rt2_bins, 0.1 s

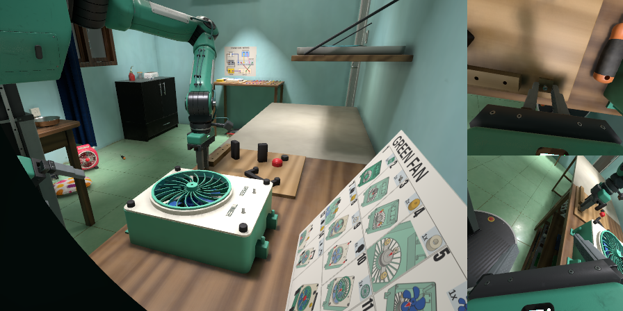R 268 -3 863, -13 81 -57, 60 52 61, 110. L 348 394 797, 0 0 -100, 27 -96 0, 25. Base. Camera 894 -204 1153, -53 76 -37, 82 57 -1

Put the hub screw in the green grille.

0 128 128 128 128 128 128 0 128 128 128 129 128 129 255 128 128 128
